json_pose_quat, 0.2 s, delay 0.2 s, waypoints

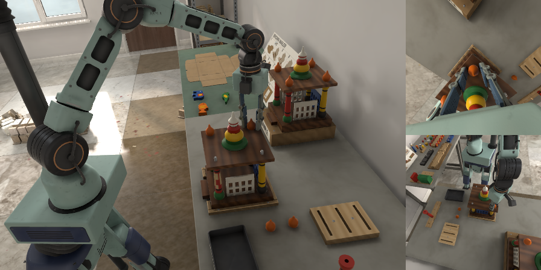R 501 322 211, 1 0 -100, 92 -40 0, 37. Base. Camera 471 -565 765, -13 82 -55, 99 9 -10
{"arm": {"position": [0.501, 0.322, 0.211], "rotation": [0.000, -0.837, -0.548, -0.004], "gripper": 0.037}, "base": [0.000, 0.000, 0.000]}

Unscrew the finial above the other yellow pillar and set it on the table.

{"arm": {"position": [0.501, 0.321, 0.211], "rotation": [0.000, -0.941, -0.340, -0.003], "gripper": 0.023}}
